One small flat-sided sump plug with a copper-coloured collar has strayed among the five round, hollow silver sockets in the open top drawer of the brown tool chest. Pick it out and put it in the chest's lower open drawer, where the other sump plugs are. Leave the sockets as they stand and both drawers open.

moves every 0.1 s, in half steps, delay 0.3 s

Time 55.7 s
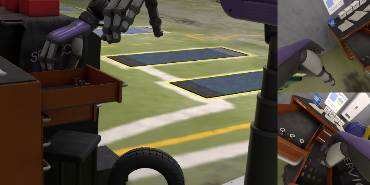C516 R426622721485599493415484451036t526551717i541613719m511613719r483571616l463568604e504494845 L501557609500600500578500563168t526518716i537318718m507317719r478316713l451319680e599492532

done
